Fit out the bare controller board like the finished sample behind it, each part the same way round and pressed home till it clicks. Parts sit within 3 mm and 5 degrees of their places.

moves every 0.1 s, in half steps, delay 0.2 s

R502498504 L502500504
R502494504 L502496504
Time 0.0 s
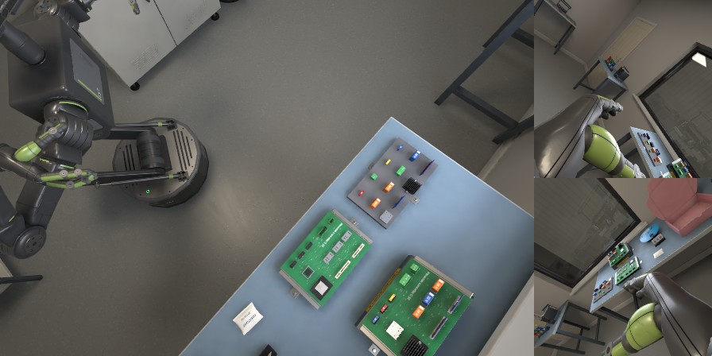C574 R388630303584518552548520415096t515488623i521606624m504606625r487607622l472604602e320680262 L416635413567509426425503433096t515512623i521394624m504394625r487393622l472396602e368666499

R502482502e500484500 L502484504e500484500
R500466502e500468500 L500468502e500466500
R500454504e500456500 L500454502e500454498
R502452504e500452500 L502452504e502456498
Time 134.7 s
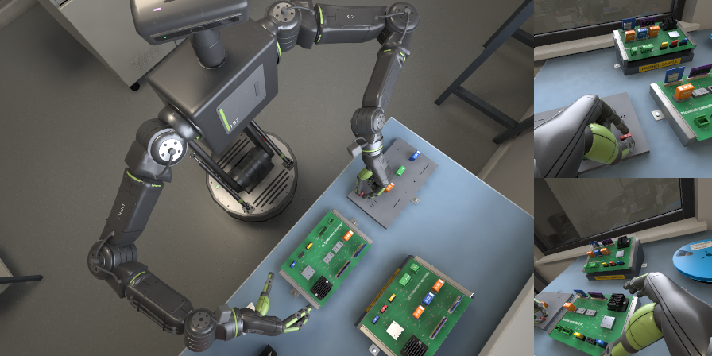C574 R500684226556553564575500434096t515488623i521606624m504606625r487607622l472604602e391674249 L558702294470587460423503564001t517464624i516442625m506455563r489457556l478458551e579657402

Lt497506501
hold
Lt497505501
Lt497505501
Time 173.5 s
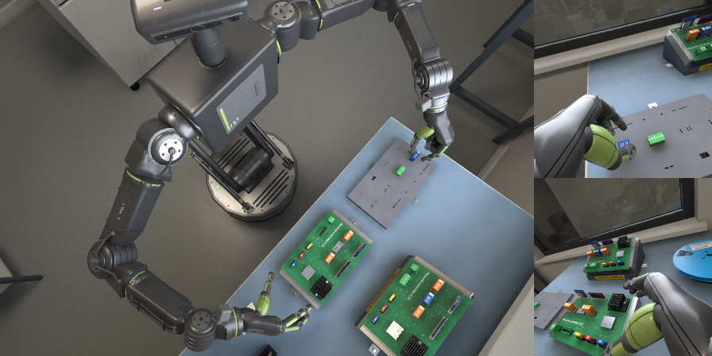C574 R500684226556553564575500434096t515488623i521606624m504606625r487607622l472604602e391674250 L598694320472590465423501563013t515473624i515433626m507456575r490460566l479461560e574651427

L498512500
L498502500
hold
hold
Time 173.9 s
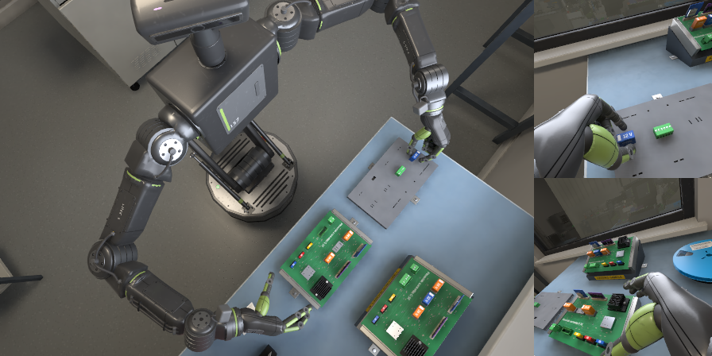C574 R500684226556553564575500434096t515488623i521606624m504606625r487607622l472604602e391674250 L600700322472590465423501563013t515473624i515433626m507456575r490460566l479461560e574652428

hold
hold
L498498500
hold
L498498500
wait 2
L498498504t500495500i501507500
L497496506
Lt500495500i501507500
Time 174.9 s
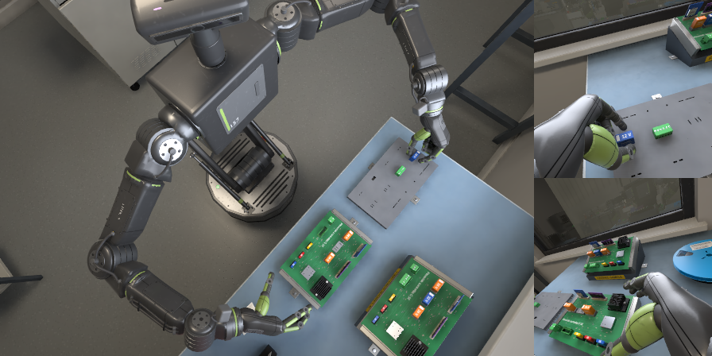C574 R500684226556553564575500434096t515488623i521606624m504606625r487607622l472604602e391674249 L600700321472590465423501563013t515473624i515433626m507456575r490460566l479461560e574652428

Lt500495500i501507500
Lt500496500i500506500
Lt500495500i500502499
Lt501485495i502517493m500500498r500500499l500499499
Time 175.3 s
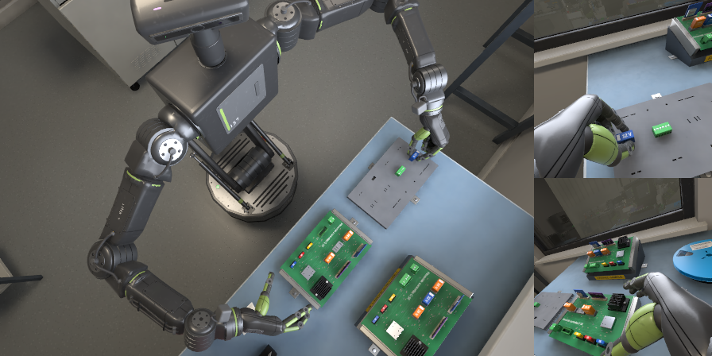C574 R500684226556553564575500434096t515488623i521606624m504606625r487607622l472604602e391674249 L599700322472590465423501563004t515467625i516441626m507456575r490460566l479461560e573652428

L498496502t503470486i506531483m500500497r500500497l501500497
L498484500t505460477i509541474m500500497
L494468497t506461478m500500497r500500497l501500497
L478460480i509541474m500500497r500500497l501500497
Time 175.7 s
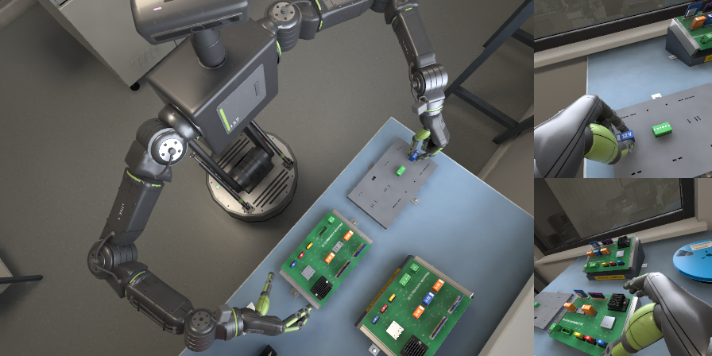C574 R500684226556553564575500434096t515488623i521606624m504606625r487607622l472604602e391674250 L599700322472590466423501563001t515465624i516443626m507456573r490460565l479461559e573652428

L460458461m500500497
L444458443m500500497r500500497l500500498
L435462432m500500497r500500497l500500498
L429468426
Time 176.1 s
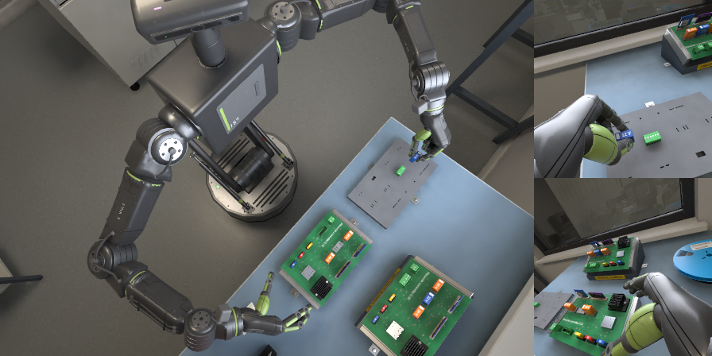C574 R500684226556553564575500434096t515488623i521606624m504606625r487607622l472604602e391674249 L595692317472590465423501563000t515463624i516442626m507456569r490460561l480461555e575651425

L425472425i509542473m500500497r500499497l500499498e519488422
L425474423e514486416
L425478425e510488413
L425482423m500499497r499499499l500499499e503488405
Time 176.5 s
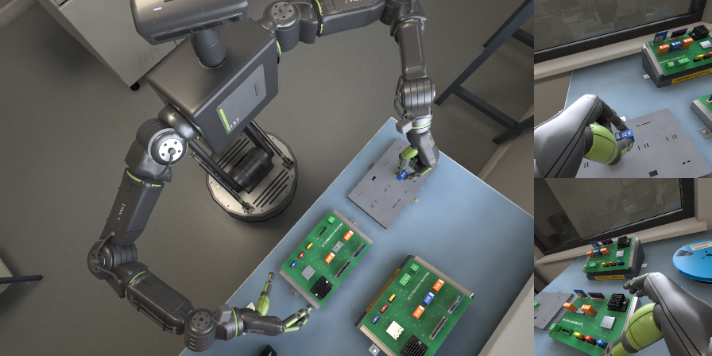C574 R500684226556553564575500434096t515488623i521606624m504606625r487607622l472604602e391674250 L580685301473590466423501563000t515463623i516442626m507456566r490460558l479461553e579649411

L425486423
L425490425
L425490423498498498500r500499499l500499499
L425496423
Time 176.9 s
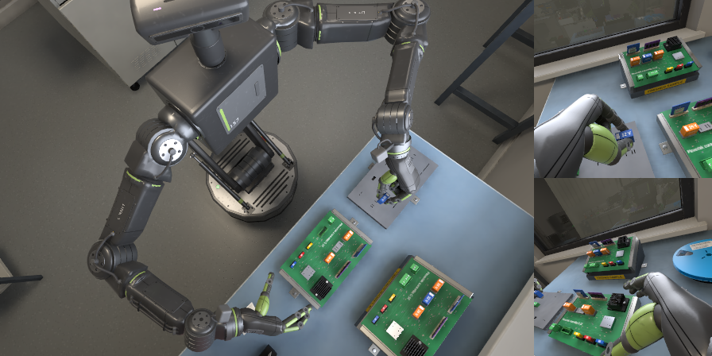C574 R500684226556553564575500434096t515488623i521606624m504606625r487607622l472604602e391674250 L561682282473590466423501563000t515463623i516442626m507455563r490458557l478459552e579646385

L427502424
L431510430500500500500
L438518439
L454530456
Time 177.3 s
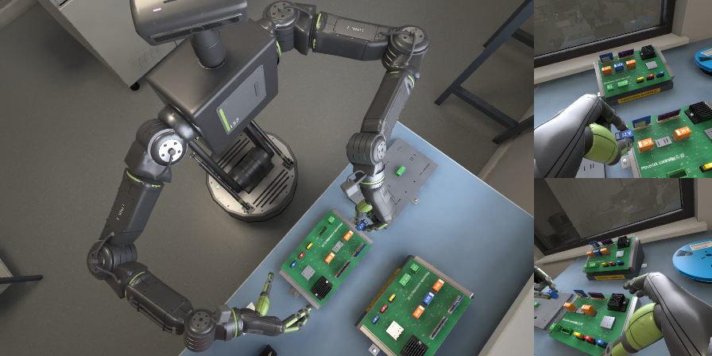C574 R500684226556553564575500434096t515488623i521606624m504606625r487607622l472604602e391674250 L547681267473590465422501563000t515463623i516442626m507455563r490458556l478458551e575645369

L472538475
L487534489
L496526500
L498514502
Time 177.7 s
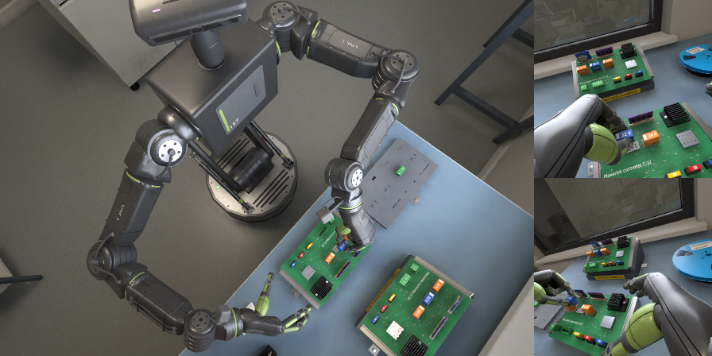C574 R500684226556553564575500434096t515488623i521606624m504606625r487607622l472604602e391674250 L536689255473590465422501563000t515463623i516442626m507455563r490458556l478458551e568649355

hold
hold
hold
hold
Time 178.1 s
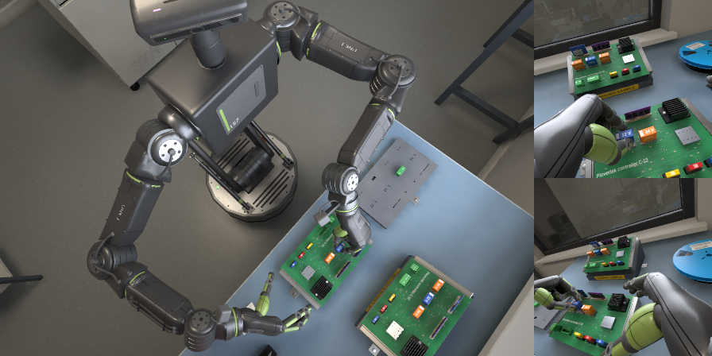C574 R500684226556553564575500434096t515488623i521606624m504606625r487607622l472604602e391674250 L536692255473590465422501563000t515463623i516442626m507455563r490458556l478458551e568651355

hold
L503496506
hold
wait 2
L498498504500496500500
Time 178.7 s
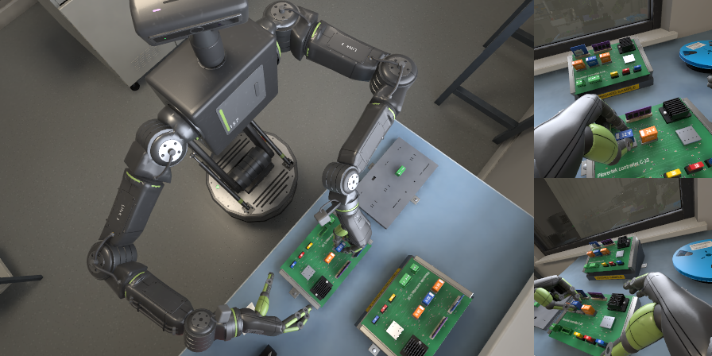C574 R500684226556553564575500434096t515488623i521606624m504606625r487607622l472604602e391674250 L536692256473590465422501563000t515463623i516442626m507455563r490458556l478458551e568651355

L496500504500492502500
L496502504
L498504502500498500500
L500506504
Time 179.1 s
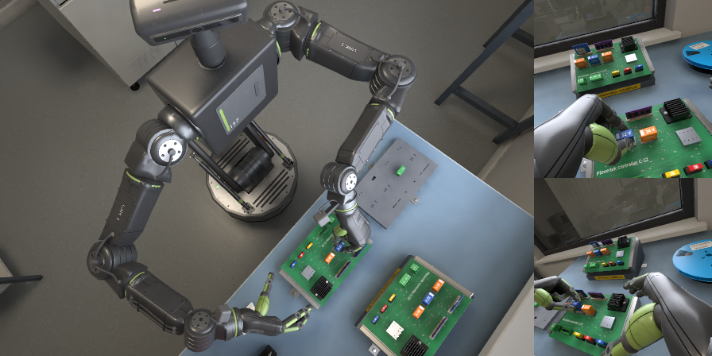C574 R500684226556553564575500434096t515488623i521606624m504606625r487607622l472604602e391674250 L536692256474590464420500560000t515463623i516442626m507455563r490458556l478458551e568651355

L500506504
L500508504
L500512504
L501516506
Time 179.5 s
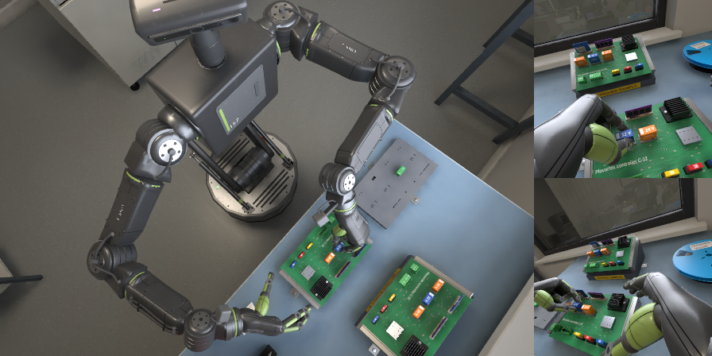C574 R500684226556553564575500434096t515488623i521606624m504606625r487607622l472604602e391674250 L536693256474590464420501560000t515463623i516442626m507455563r490458556l478458551e568651355

L501520506t506464480r500499500
hold
hold
L501526506
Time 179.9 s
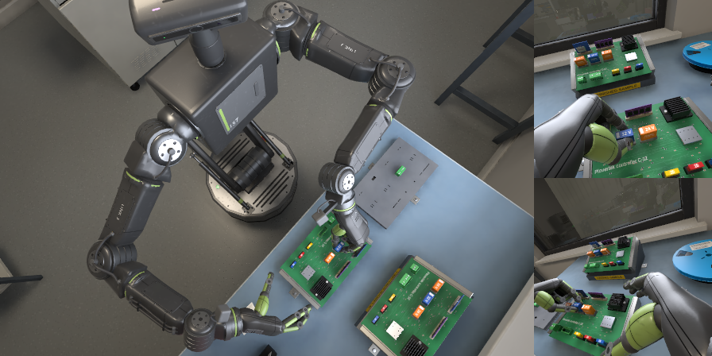C574 R500684226556553564575500434096t515488623i521606624m504606625r487607622l472604602e391674249 L536694256474589463420502560000t516462623i516442626m507455562r490457556l478458551e568652355

L499532508
L499536508t505463479i509542474
L499542508
L499544508
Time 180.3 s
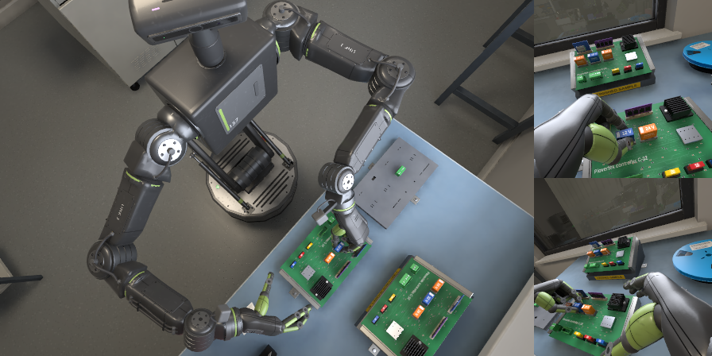C574 R500684226556553564575500434096t515488623i521606624m504606625r487607622l472604602e391674249 L536695256474589463420502560000t516462623i516441626m507455562r490457556l478458551e568653355

L499548508
L499548508
L501542506
L500526504
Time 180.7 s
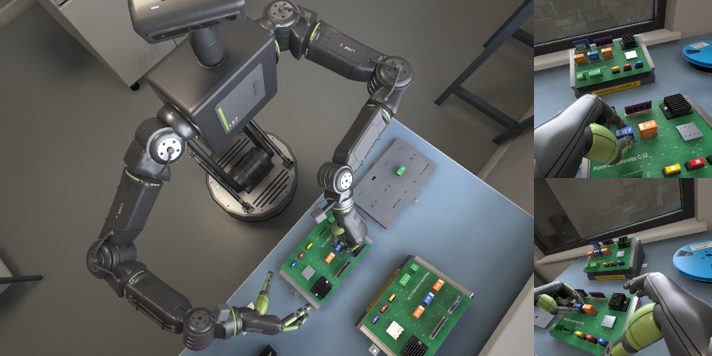C574 R500684227556553564575500434096t515488623i521606624m504606625r487607622l472604602e391674249 L535696256475589461420503560000t518460622i516439626m507455562r490457556l478458551e568654356

L500508502
L500500502
L500494502
L500494502
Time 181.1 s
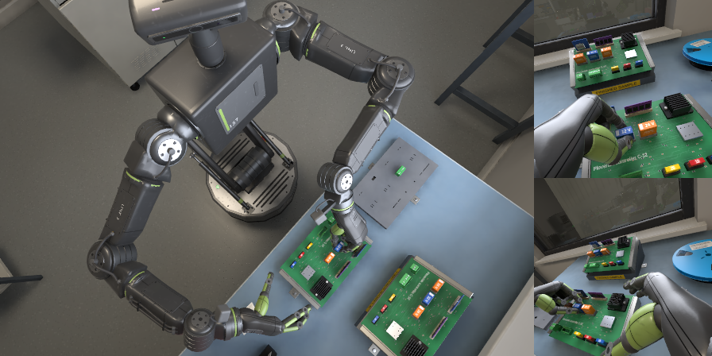C574 R500684226556553564575500434096t515488623i521606624m504606625r487607622l472604602e391674249 L535695256474590464420501560000t517460622i516439626m507455562r490457556l478458551e568653355

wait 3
Lt504473487i507536483
Lt501490496i502513496
Lt500501500i500499500
Lt500503500i500496500
Lt500504500i499495500
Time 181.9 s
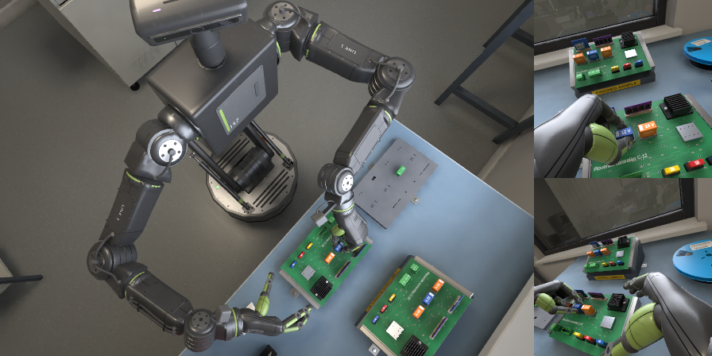C574 R500684226556553564575500434096t515488623i521606624m504606625r487607622l472604602e391674250 L535695256474590464420501560000t516461623i515439627m507455562r490457556l478458551e568652355

Lt500510501i500493499m500501505r500502503l500501504
Lt499510501i499495499m500501504r500503504l500501503
Li500498499m500501508r500501505l501502506
Lm500500504r500501503l500500503
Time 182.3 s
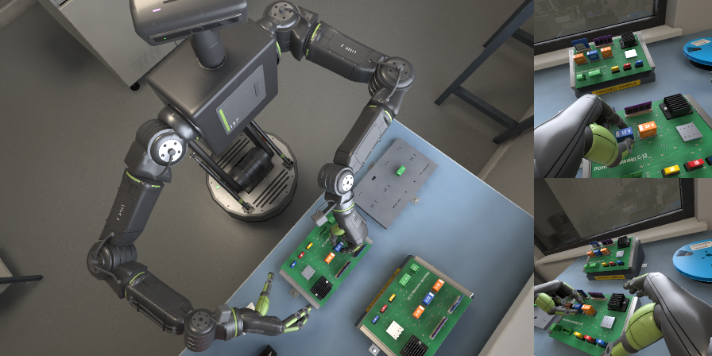C574 R500684226556553564575500434096t515488623i521606624m504606625r487607622l472604602e391674250 L535695256474590464420501560009t516468623i515433626m507455565r490458558l478459552e568652355

Lt500501501i500502500l500500503
L500494504m499500502r500500502l500500502
L500482504r500500502
L503470506m500500502r500500502
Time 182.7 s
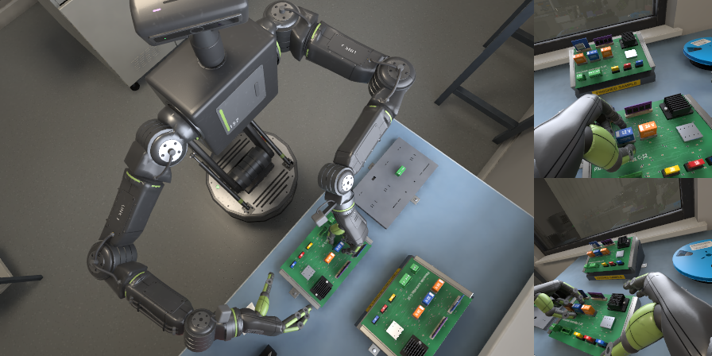C574 R500684226556553564575500434096t515488623i521606624m504606625r487607622l472604602e391674250 L535695256474590464420501560015t515474624i515432626m507456570r490460562l478460557e568652355

L516462519m500500502r500500502l501500501
L531460535m500500502r500500502
L551468556m500500502r500500502
L565480570498502502500m500500502l500501501
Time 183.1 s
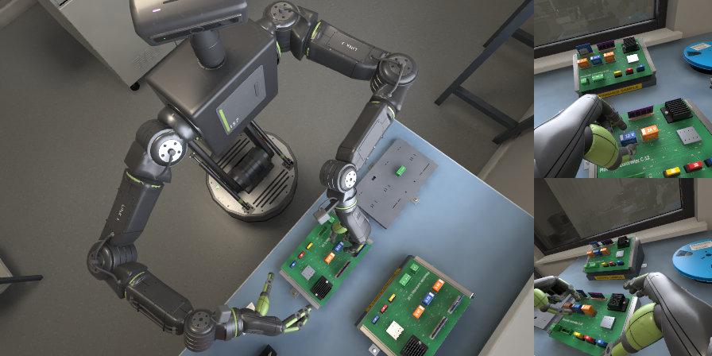C574 R500684226556553564575500434096t515488623i521606624m504606625r487607622l472604602e391674250 L538689259474590464420501560014t515473625i515433626m506456572r490460564l479460558e571648359

L571490578
L572498580500502500500
L571502578500504500500
L573504576
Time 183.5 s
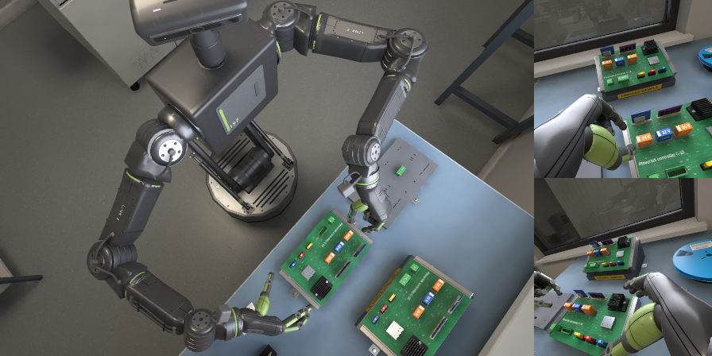C574 R500684226556553564575500434096t515488623i521606624m504606625r487607622l472604602e391674249 L550685271473589464420501560014t515473625i515433626m506457574r490460566l479461559e577648374

L573508578500502500500e509502596
L571512578500502500500e503498594
L571514578500502500500
L571518576500502500500
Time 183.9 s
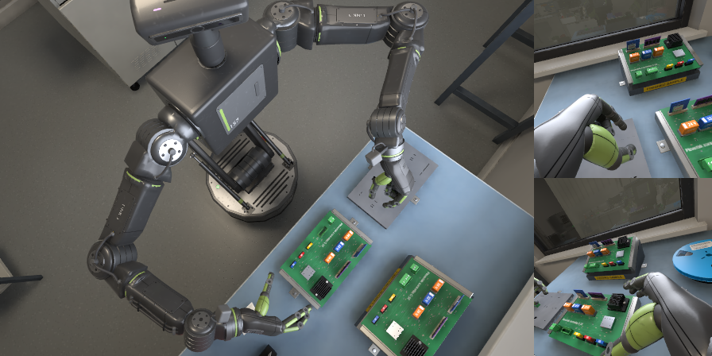C574 R500684226556553564575500434096t515488623i521606624m504606625r487607622l472604602e391674250 L568687290473589464421501562014t515473625i515433626m506457574r490460566l479461559e580649401

L567526570
L558530563500502500500
L540534546
L525538530
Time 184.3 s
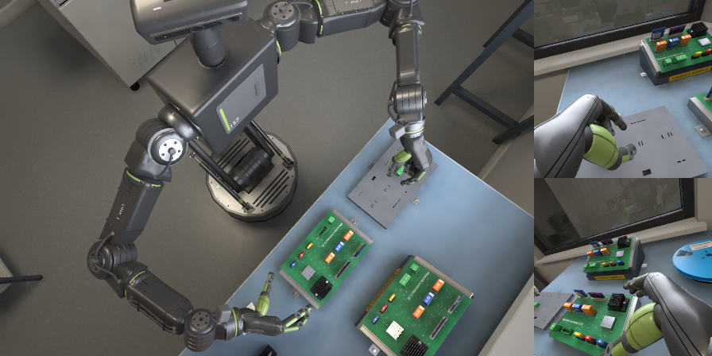C574 R500684226556553564575500434096t515488623i521606624m504606625r487607622l472604602e391674250 L583692305472589464422501563014t515473625i515433626m506457574r490460566l479461559e577651417

L511534515
L505526506
L498514500
hold
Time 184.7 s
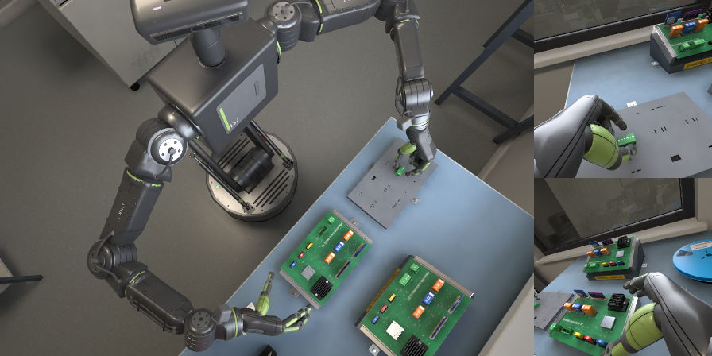C574 R500684226556553564575500434096t515488623i521606624m504606625r487607622l472604602e391674250 L588700311472589465423501563014t515473625i515433626m506457574r490460566l479461559e576653421

hold
hold
hold
hold
hold
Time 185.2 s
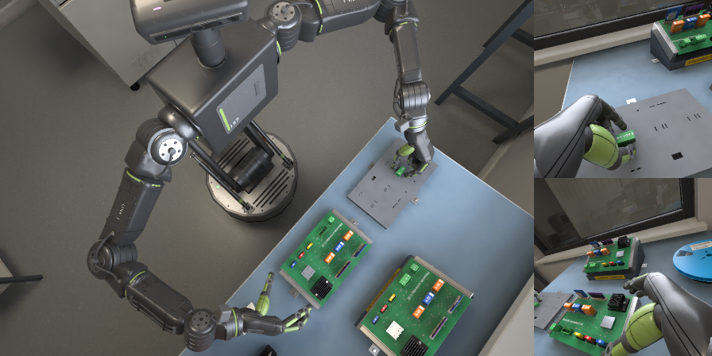C574 R500684226556553564575500434096t515488623i521606624m504606625r487607622l472604602e391674250 L588701311472589465423501563014t515473625i515433626m506457574r490460566l479461559e576654420

L500498500
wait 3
L498496504t500494500i501506500
hold
Lt500494500i501507500
L498498502t500495500i500507500
